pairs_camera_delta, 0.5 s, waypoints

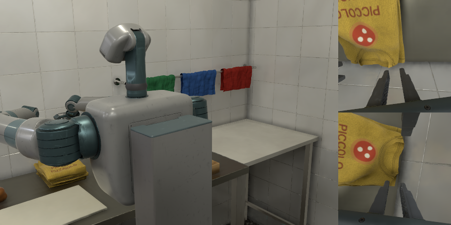R -536 168 1759, -28 82 51, -54 -57 62, 28. L -667 195 1681, -12 73 68, -78 36 -52, 27. Base. Camera 710, -2 -97 -24

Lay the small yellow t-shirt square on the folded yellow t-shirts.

R: position x=-17 y=+31 z=+18 rotation rx=-4.5 ry=+13.5 rz=+7.8 | L: position x=-1 y=+39 z=+9 | base forward=+0 left=+0 turn_left=+0.0
